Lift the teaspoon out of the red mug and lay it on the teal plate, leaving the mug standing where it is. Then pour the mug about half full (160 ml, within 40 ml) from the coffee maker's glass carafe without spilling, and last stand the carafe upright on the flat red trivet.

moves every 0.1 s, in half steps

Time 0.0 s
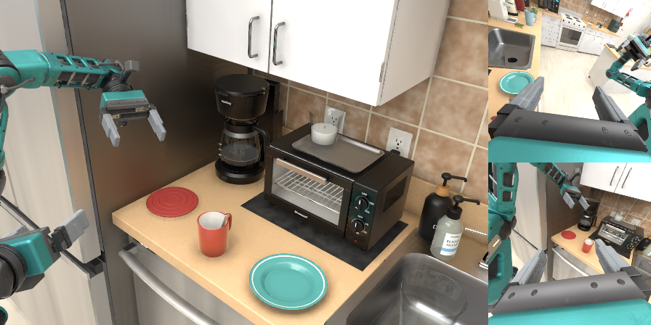C530 R430619399510525596594467499094e424676325 L449620477547536420417488446094e384579462

hold
R500506500 L500506500
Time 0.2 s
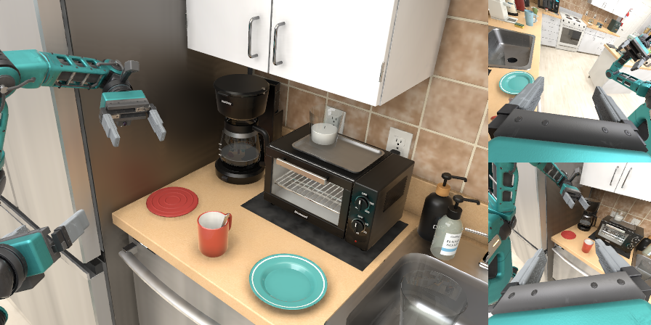C530 R430619399510525596594467499094e424676325 L449620477547536420417488446094e384579462

R500520500e500520500 L500520500e500518500
R500536500e500536500 L500536500e500536500
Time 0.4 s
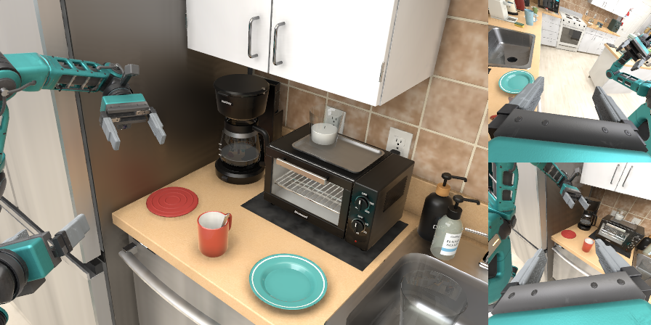C530 R430623399510525596594467499094e424679325 L449624477547536420417488445094e385581462

R500544500e500544500 L500544500e500544500
R500542500e500542500 L500544500e500542500
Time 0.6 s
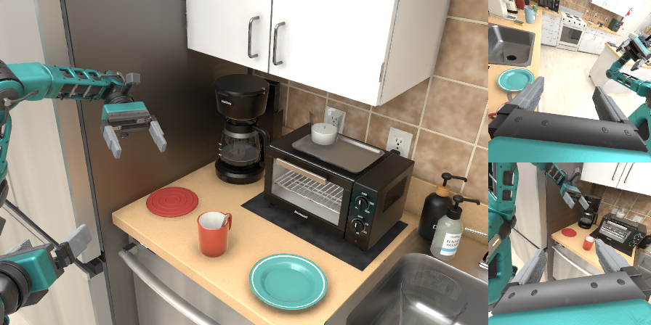C530 R430628399510525596594467499094e424684325 L449629477547536420417488446094e385586462

R500536500e502536501 L500538500e500540500
R500522500e504524500 L500522500e498530499
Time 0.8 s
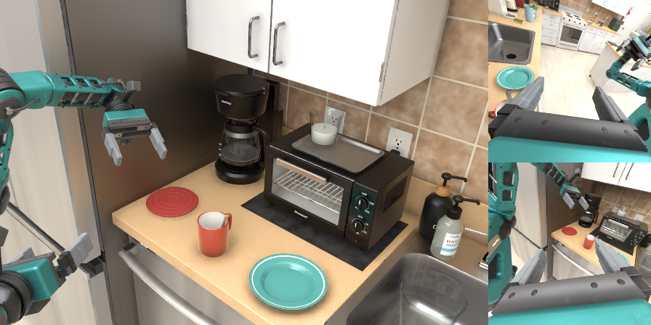C530 R430631399510525596594467499094e424688325 L449633477547536420417488446094e385590462

R500508500
hold
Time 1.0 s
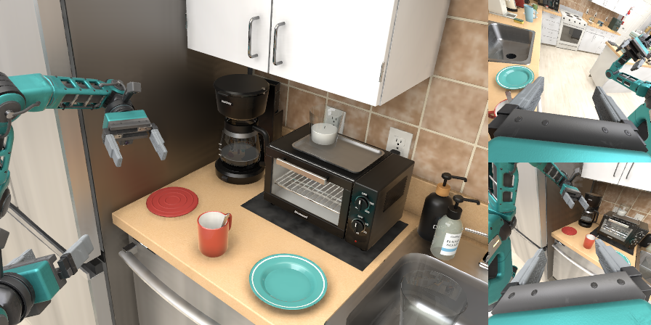C530 R430632399510525596594467499094e424689325 L449632477547536420417488446094e384592462

hold
hold
hold
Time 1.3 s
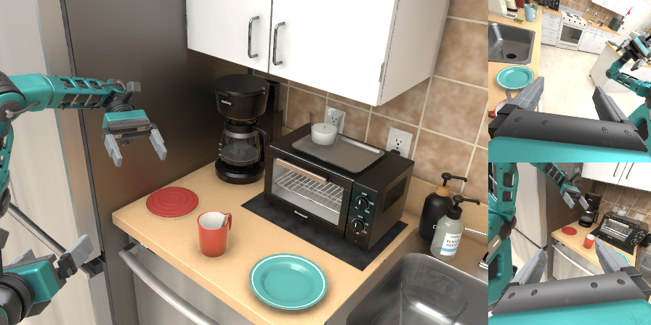C530 R430632399510525596594467499094e424689325 L449633477547536420417488446094e384592462

L509504504495492515496
L519508506490482533489
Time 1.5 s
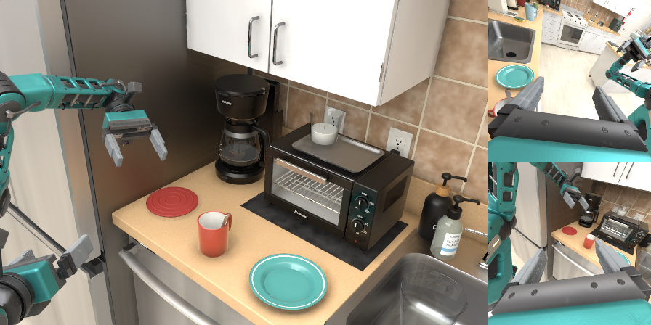C530 R430632399510525596594467499094e424689325 L450633477548538420419483444094e385592461

L526510510483474547500
L530510511481468557488
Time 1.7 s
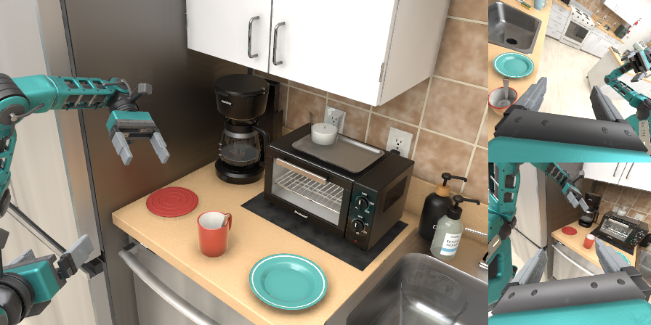C530 R430632399510525596594467499094e424689325 L453634478548541423429466438083e387593461

L532512512480464559500
L532514512479462558493
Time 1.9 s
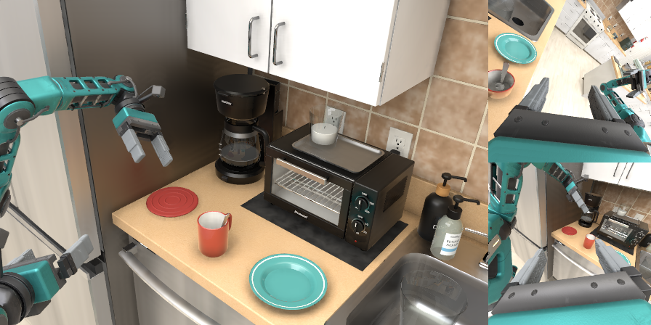C530 R430632399510525596594467499094e424689325 L456635479548547426448447433076e390595460

L532514512479460556500
L532516512479458556494
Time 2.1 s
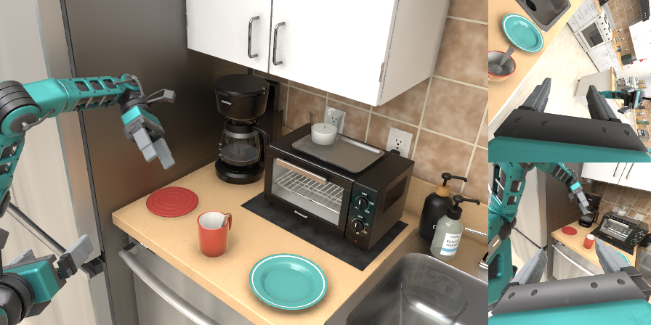C530 R430632399510525596594467499094e424689325 L460637481548552429472433431069e393596459

L530518511480456555500
L532520512480456555493
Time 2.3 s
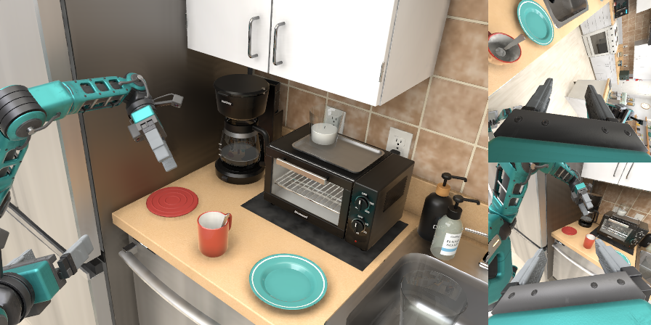C530 R430632399510525596594467499094e424689325 L463639482548557433498425434063e395598458

L532522512479454552500
L531524514480452550493
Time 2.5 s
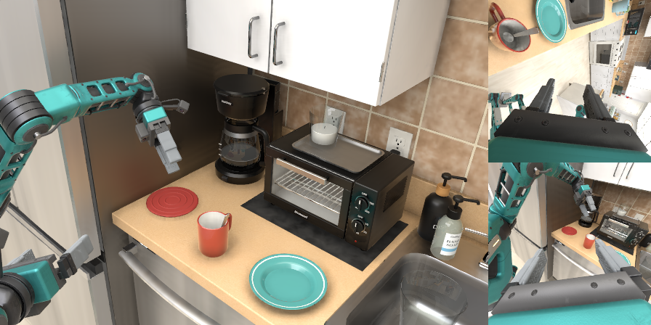C530 R430632399510525596594467499094e424689325 L467641483547562437525422442056e398600458

L531524514481450548500
L532528512481448548493
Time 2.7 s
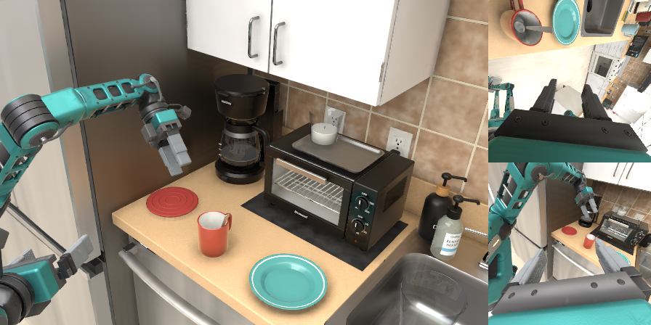C530 R430632399510525596594467499094e424689325 L470644485546566441549426455049e401602458

L532530512482446547500e521518498
L531532514482444545500e520518500
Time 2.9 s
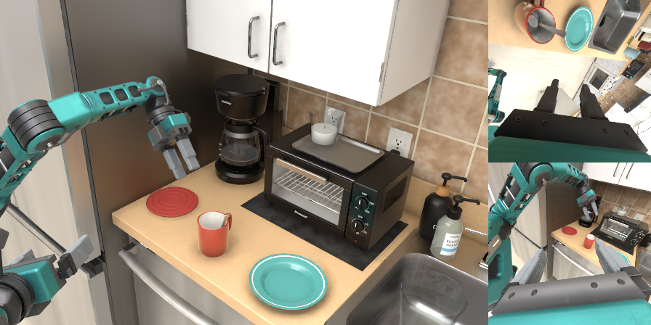C530 R430632399510525596594467499094e424689325 L474647486545571446570434472042e404605458

L529534513481444542500
L529534513482442540500
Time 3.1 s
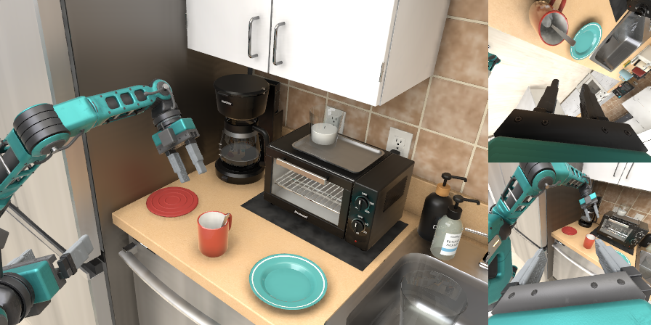C530 R430632399510525596594467499094e424689325 L477651487544575451583445492042e406607458

L531536514482440540500
L532540512483440538497
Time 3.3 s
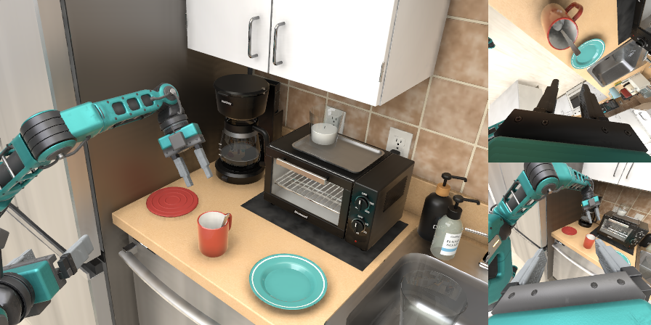C530 R430632399510525596594467499094e424689325 L481655489543579456590459515042e409610457

L531542514484440537500
L531540514485438535500
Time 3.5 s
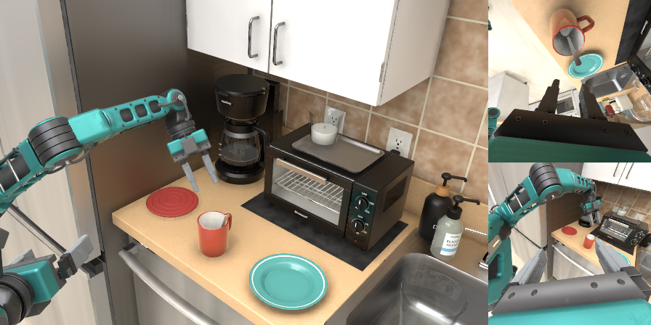C530 R430632399510525596594467499094e424689325 L484660490541582461589474538039e412613457

L529540513486436531500
L527540512487438529500
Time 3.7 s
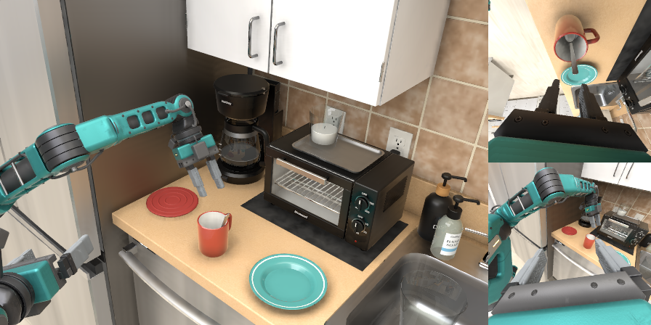C530 R430632399510525596594467499094e424689325 L487664492540585466579487560039e415617457

L523532508488452521500
L516522507494468515500
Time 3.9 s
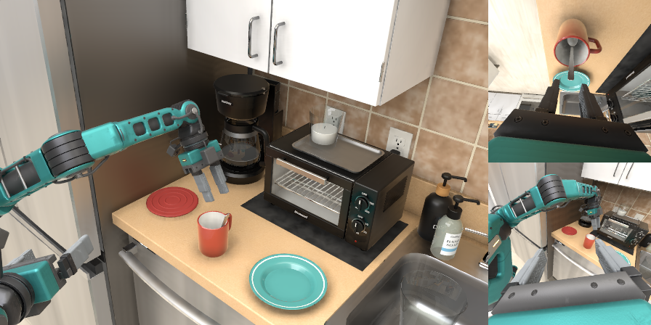C530 R431632399510525596594467499094e424689325 L490668493538587470567496574039e417620457

L507510505497484507500
hold
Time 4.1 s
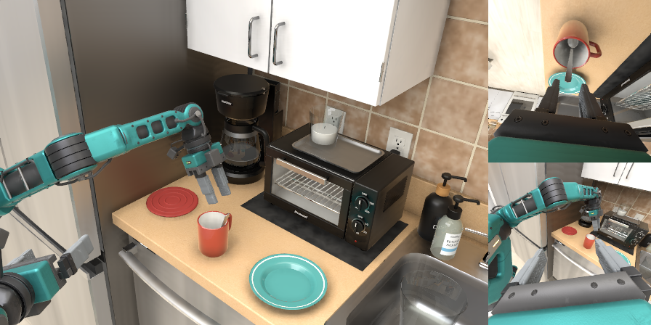C530 R430632399510525596594467499094e424689325 L491669493537588471561500579039e418621458

L500500500
L501500498500500500500
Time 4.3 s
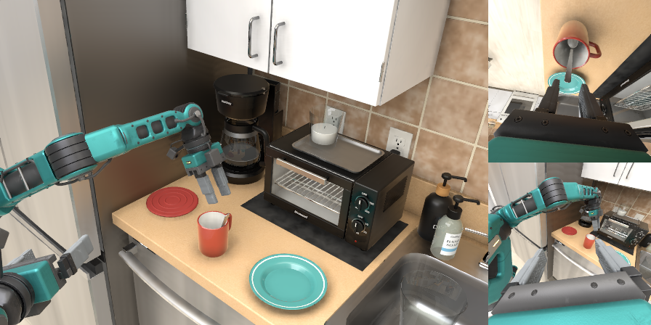C530 R430632399510525596594467499094e424689325 L491669493537588471561500579039e418621458

hold
hold
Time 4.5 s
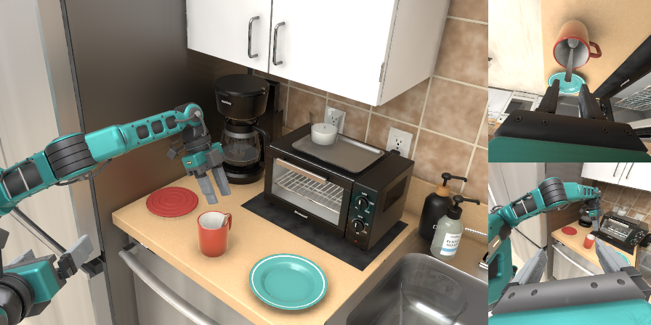C530 R430632399510525596594467499094e424689325 L491669493537588471561500579039e418621458

L509518491
L516538483
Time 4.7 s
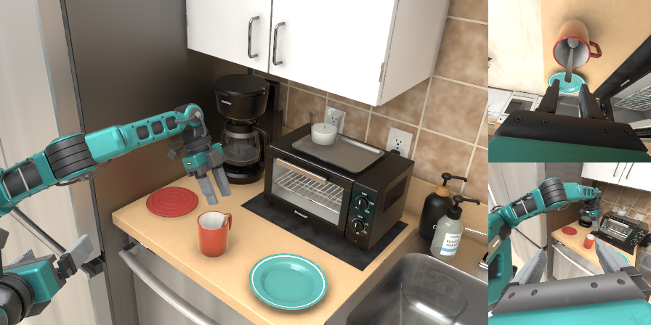C530 R430632399510525596594467499094e424689325 L492671493537588471561500579039e418622457

L520544480
L518536484
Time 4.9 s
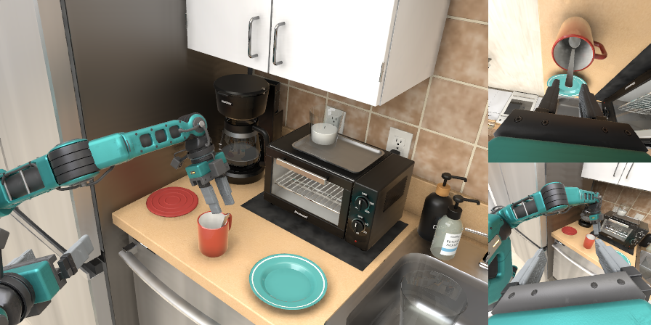C530 R431632399510525596594467499094e424689325 L494676490537588471561500579039e419624456

L514532489
L510526491
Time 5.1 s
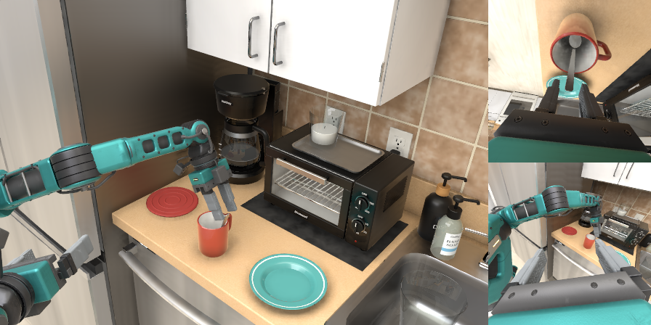C530 R430632399510525596594467499094e424689325 L496679489537588471561500579039e420626456

L507516494
hold
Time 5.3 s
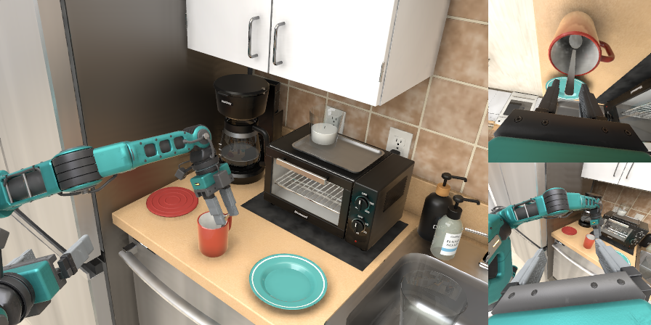C530 R430632399510525596594467499094e424689325 L496682488537588471561500579039e421627455

hold
L500500500500498500461
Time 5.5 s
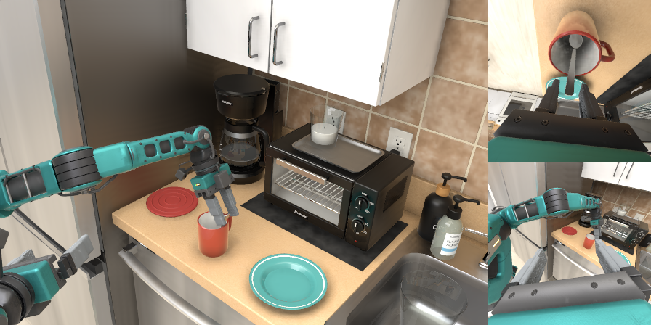C530 R430632399510525596594467499094e424689325 L496681488537588471561500579039e421627455

hold
hold
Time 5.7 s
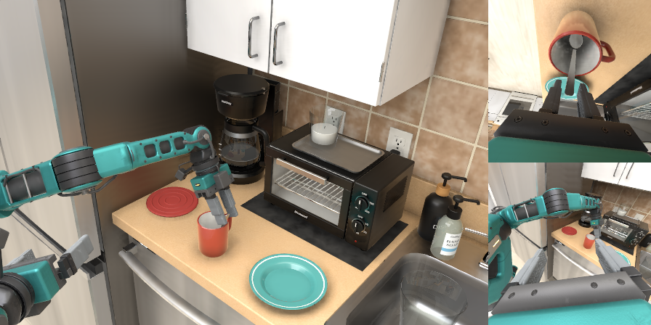C530 R430632399510525596594467499094e424689325 L497682488538588472561500580027e421627455

hold
hold
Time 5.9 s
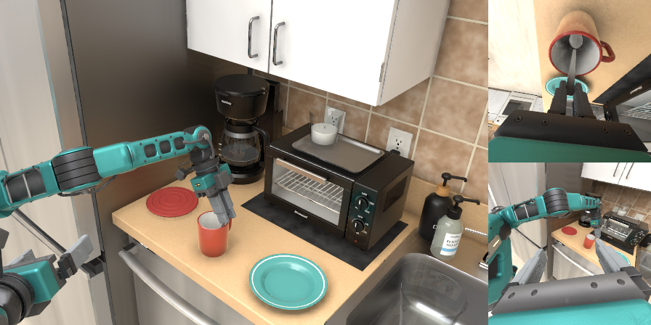C530 R430632399510525596594467499094e424689325 L497682488538588472561500580016e421627455

hold
hold
hold
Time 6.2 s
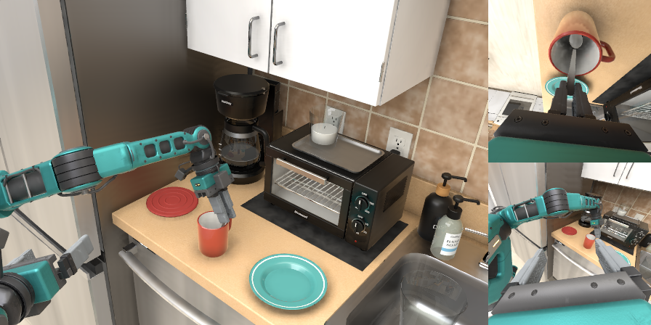C530 R430632399510525596594467499094e424689325 L497682488538588472561500580015e421627455

L499474502e494484508
L499446502
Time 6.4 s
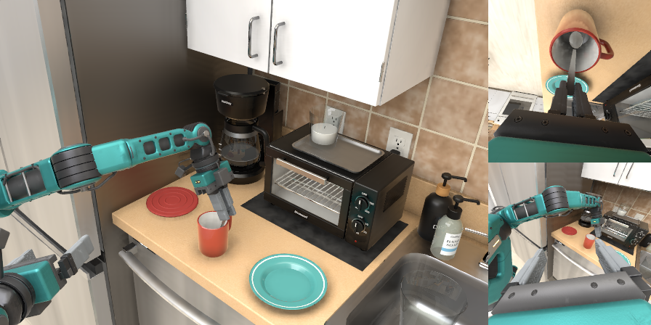C530 R431632399510525596594467499094e424689325 L497678488538588472561500580015e420626456

L497422501
L497410501500502500500
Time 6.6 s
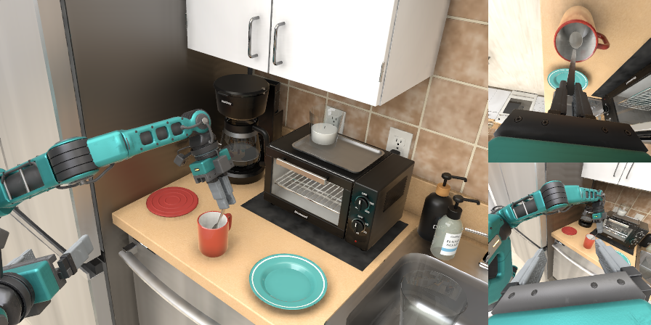C530 R430632399510525596594467499094e424689325 L496668488538588472561500579015e419623457

L497402501500506500500
L500404500505512498500
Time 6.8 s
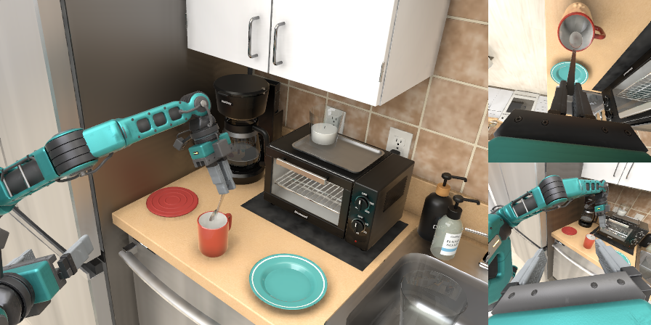C530 R430632399510525596594467499094e424689325 L496657489537588471563499578015e418620460

L513436490516534489500
L525474478524554485500
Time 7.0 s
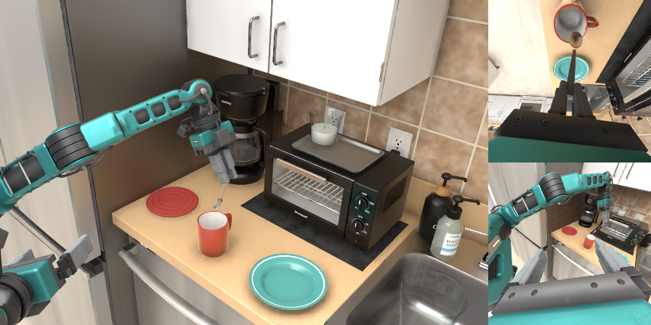C530 R430632399510525596594467499094e424689325 L498652487536589472575490566015e417618463

L531496474527564484500
L531500474528566482500
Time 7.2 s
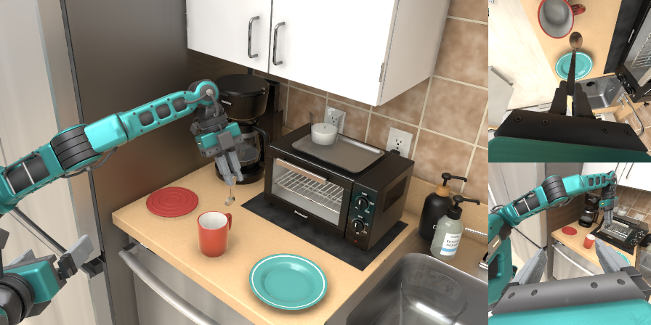C530 R430632399510525596594467499094e424689325 L501651484535590473588479544015e419620465

L531500474529566480500
L531502474528566482500
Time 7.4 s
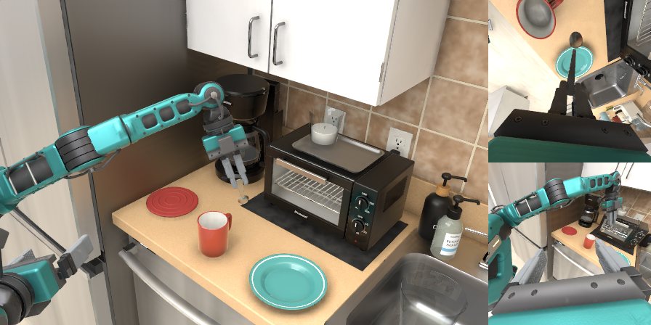C530 R430632399510525596594467499094e424689325 L505651481535590474593469517015e420622467

L533502475530566482500
L531504479528564482500
